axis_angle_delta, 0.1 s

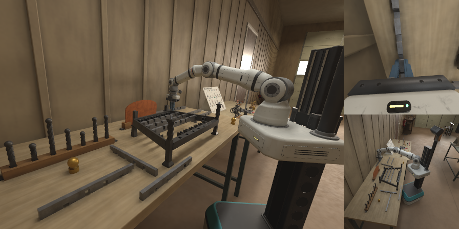R 537 -577 20, -1 1 -100, -78 63 1, 12. Base. Camera 547 759 329, -1 -97 -26, -100 -1 7

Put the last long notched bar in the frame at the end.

position: -0.1 1.4 3.2; rotation: -0.77 -0.63 -0.06 0.2; gripper: 0.0
base: 0.0 0.0 0.0
